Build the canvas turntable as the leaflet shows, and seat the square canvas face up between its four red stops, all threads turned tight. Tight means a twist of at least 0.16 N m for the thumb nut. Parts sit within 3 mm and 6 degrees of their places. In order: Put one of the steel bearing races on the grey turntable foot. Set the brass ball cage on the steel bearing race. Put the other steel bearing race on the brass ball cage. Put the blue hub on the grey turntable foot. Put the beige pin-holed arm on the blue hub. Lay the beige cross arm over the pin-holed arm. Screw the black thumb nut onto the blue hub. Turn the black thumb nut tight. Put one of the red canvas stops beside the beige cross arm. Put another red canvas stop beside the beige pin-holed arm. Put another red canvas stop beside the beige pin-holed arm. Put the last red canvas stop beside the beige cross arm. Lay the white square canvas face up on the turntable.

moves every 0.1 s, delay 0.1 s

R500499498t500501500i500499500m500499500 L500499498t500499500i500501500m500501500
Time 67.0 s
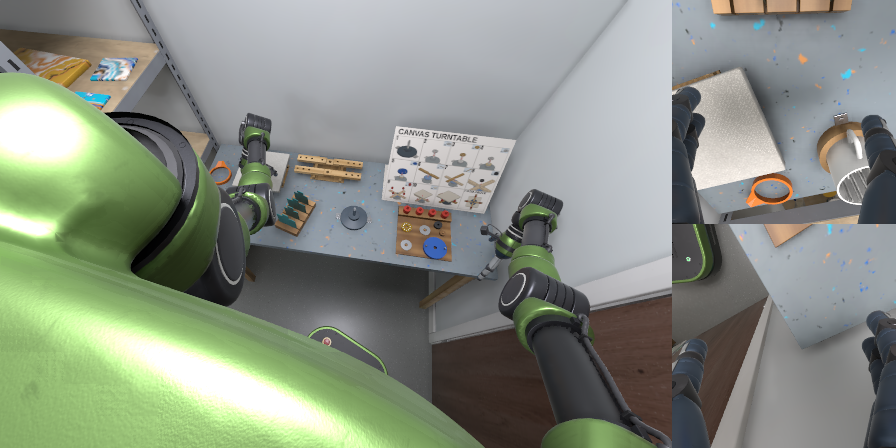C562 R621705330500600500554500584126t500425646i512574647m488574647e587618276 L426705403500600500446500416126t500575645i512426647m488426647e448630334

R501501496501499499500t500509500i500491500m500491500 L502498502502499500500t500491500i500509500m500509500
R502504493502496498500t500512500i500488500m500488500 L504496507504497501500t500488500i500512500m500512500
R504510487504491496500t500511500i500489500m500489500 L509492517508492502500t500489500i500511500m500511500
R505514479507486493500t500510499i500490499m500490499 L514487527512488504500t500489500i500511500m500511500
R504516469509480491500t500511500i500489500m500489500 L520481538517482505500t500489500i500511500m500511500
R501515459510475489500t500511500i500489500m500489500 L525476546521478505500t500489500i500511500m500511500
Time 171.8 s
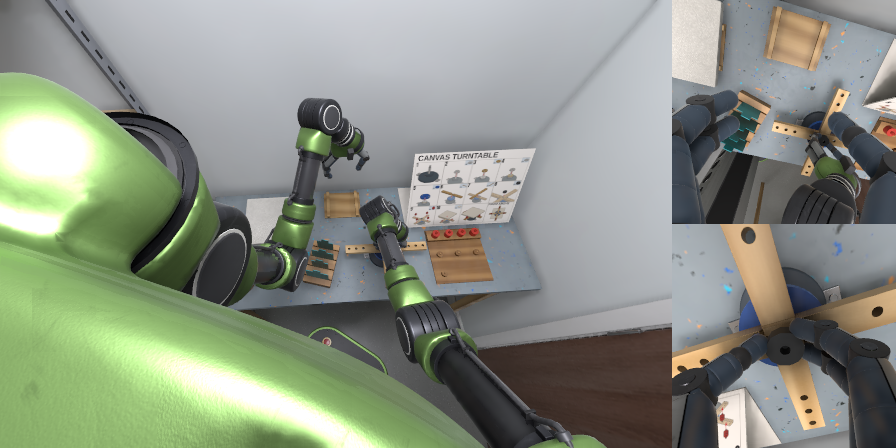C562 R542717347498600502404498528020t500479644i512513646m488520647e540635268 L503656383496600509598502521074t500546645i512455647m488455647e466645305

R503497500501573503500m500479492
R503497499501573502500t500519493i500483493
R503497499500572501500
R503497499500572501500
R504497498500573501500
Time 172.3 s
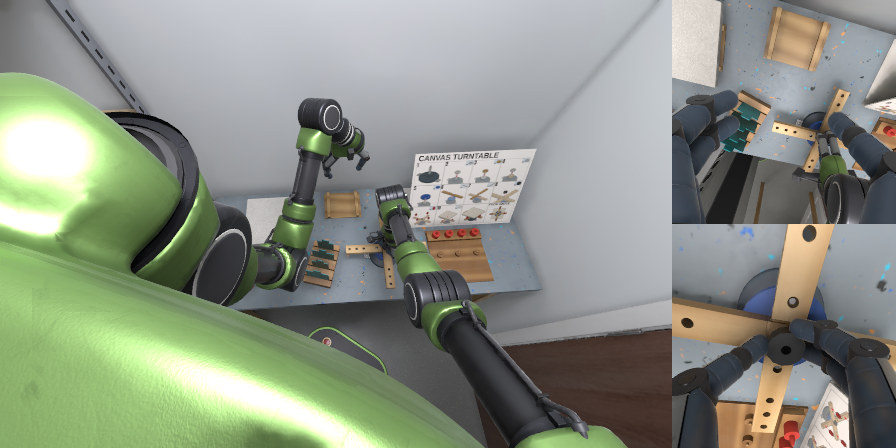C562 R541717346499600506476494597020t500480644i512513646m488520647e544625280 L503656383496600509598502521074t500546645i512455647m488455647e466645304

R504498498499573501500
R504498497498573502500
R504498497497573503500t500519492m500480493
R504498496497573504500
R504498495498573504500
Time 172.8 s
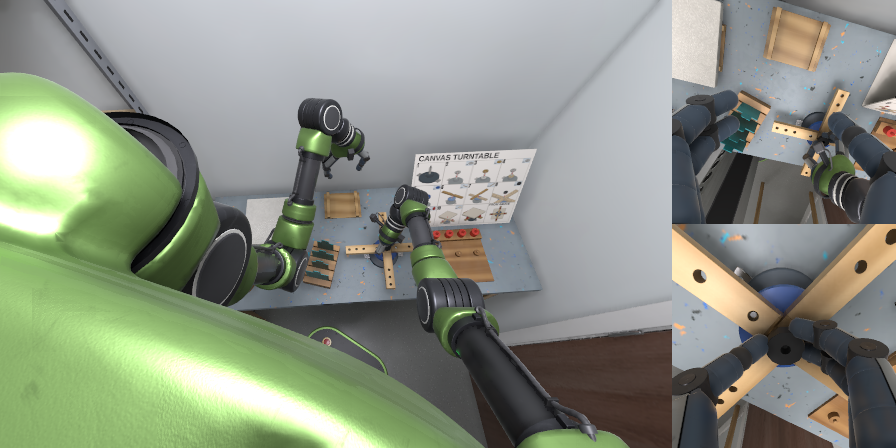C562 R541717347503600503573496569020t500480644i512513646m488519647e550628277 L503656382496600509598502521074t500546645i512455647m488455647e466645303

R504498494499573504500
R503498493500573503500
R502498493500573503500
R501498493501573502500
R499498493501572502500
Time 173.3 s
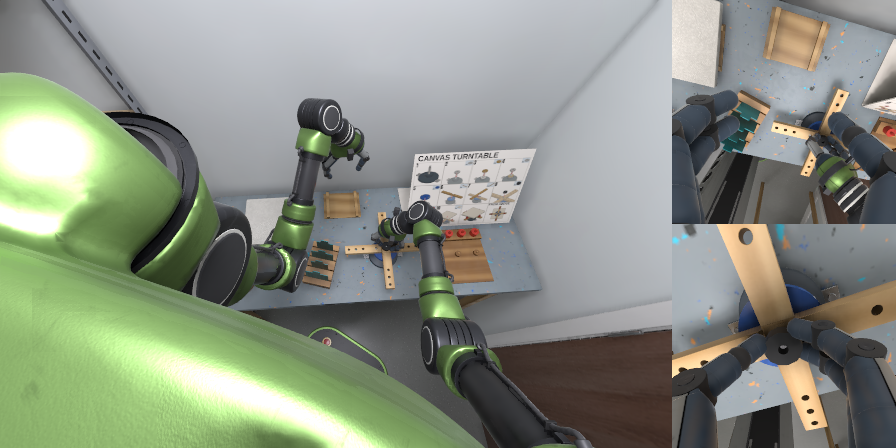C562 R542717347501600499595499470020t500478644i512511646m488518647e552639259 L503656382495600509598503521074t500546645i512455647m488455647e465645303

R498498493501569501500
R498498494501563501500
R497498495502551501500
R497497496502538501500
R496497497502523500500
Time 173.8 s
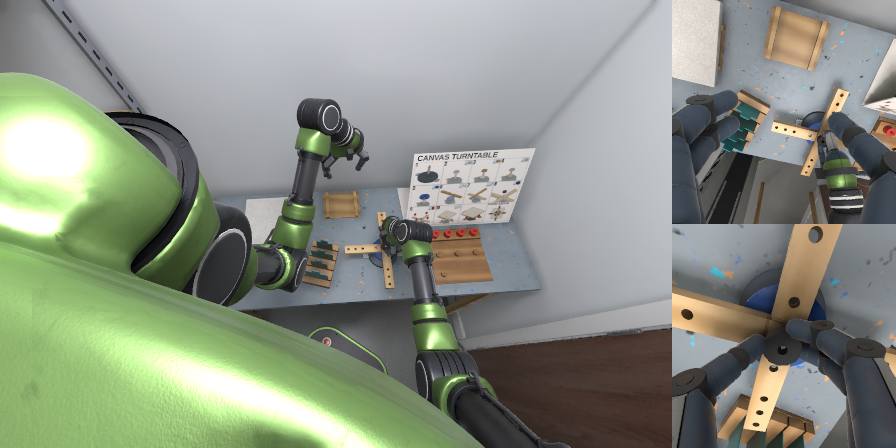C562 R542717347500600499535499406020t500478644i512510646m488517647e549645246 L502656382495600509598503521074t500546645i512455647m488455647e464645304

hold
hold
hold
hold
R499499498500500500500
hold
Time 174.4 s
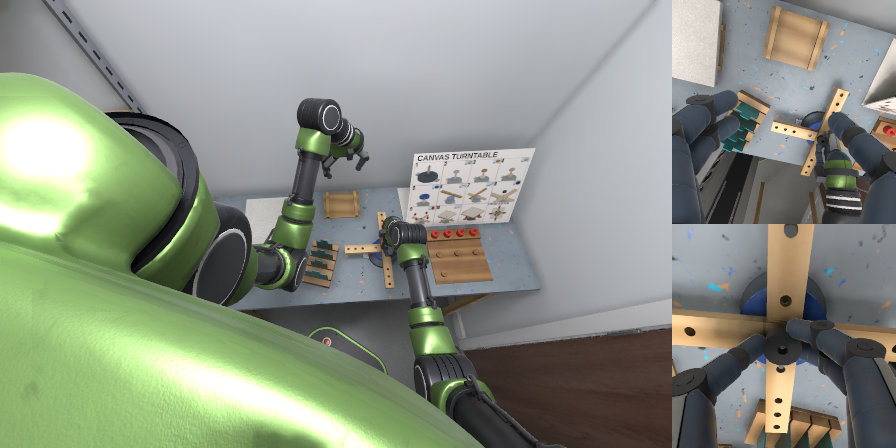C562 R542717347500600500521500402019t500478644i512510646m488517647e548646244 L502656383495600509598503521074t500546645i512455647m488455647e464645304

hold
hold
R500499499500500500500
hold
hold
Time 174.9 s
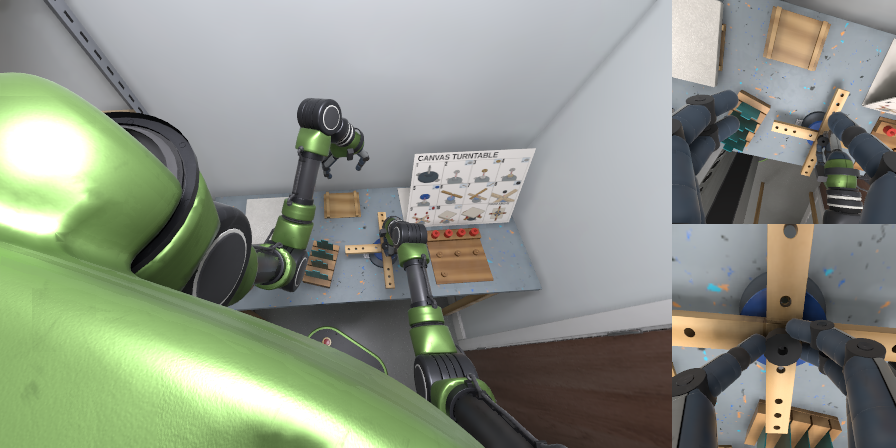C562 R543717347500600499520499402019t500478644i512510646m488518647e548646245 L503656383495600509598503521074t500546645i512455647m488455647e465645304

hold
R500499499500500500500
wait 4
R498498498501499500500t500511496i500493497m500491497
R496497498502497501500t500499500i500499500m500499500
R496497497502489501500t500499500i500501500m500501500
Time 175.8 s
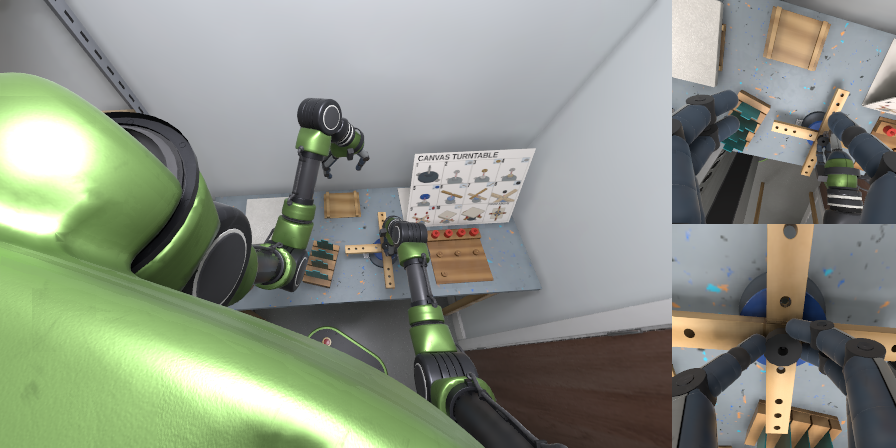C562 R543717347501600499520499402019t500478644i512510646m488518647e548646245 L503656383496600509598503521074t500546645i512455647m488455647e465645304

R496497498501479501500t500498500i500502500m500503500
R497498498500463501500t500498500i500503500m500504500
R497498498500449500500t500494500i500511500m500509500
R498498498500437500500t500493500i500515499m500507499
R499497499500431501500i500515499
